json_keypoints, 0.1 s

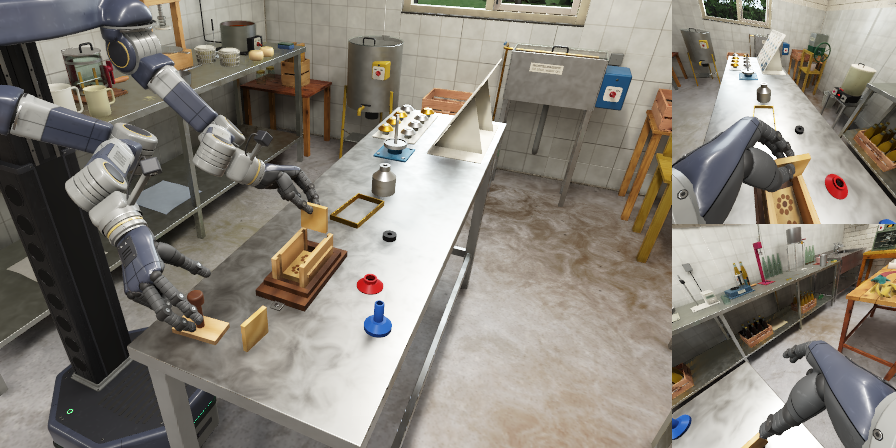R 628 -266 188, 61 35 -71, 50 -87 0, 96, tips 15 -11 123, 24 105 125, 6 106 125, -10 40 66, -22 39 59. L 627 115 154, 69 2 -72, 2 -100 -1, 5, tips 15 -34 124, 24 -54 125, 6 -55 125, -10 -43 55, -22 -42 51. Base. Camera 1055 -689 669, -35 77 -53, 91 42 1
{"right": {"points": [554.6, -307.6, 272.8, 599.2, -215.3, 187.6, 656.8, -316.0, 187.6], "thumb": [15.3, -11.4, 123.2], "index": [24.1, 104.9, 124.5], "middle": [6.1, 105.7, 125.2], "ring": [-10.0, 40.3, 66.1], "little": [-21.6, 38.7, 59.4]}, "left": {"points": [543.5, 111.9, 240.9, 626.8, 102.0, 154.2, 626.3, 127.4, 154.5], "thumb": [15.1, -34.1, 123.8], "index": [23.6, -54.1, 125.2], "middle": [5.8, -55.0, 124.9], "ring": [-9.7, -43.1, 55.5], "little": [-22.0, -41.7, 50.9]}, "base": [0.0, 0.0, 0.000]}

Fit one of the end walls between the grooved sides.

{"right": {"points": [554.5, -307.7, 272.6, 599.1, -215.4, 187.5, 656.7, -316.1, 187.5], "thumb": [15.4, -12.1, 123.1], "index": [24.0, 105.0, 124.2], "middle": [6.1, 105.9, 125.2], "ring": [-10.1, 40.4, 66.2], "little": [-21.3, 38.4, 59.4]}, "left": {"points": [541.9, 114.7, 234.9, 625.6, 110.3, 148.5, 624.7, 130.3, 148.9], "thumb": [16.2, -46.3, 120.0], "index": [22.5, -47.6, 123.0], "middle": [5.6, -49.9, 122.2], "ring": [-9.9, -42.4, 56.1], "little": [-21.6, -41.7, 50.9]}}
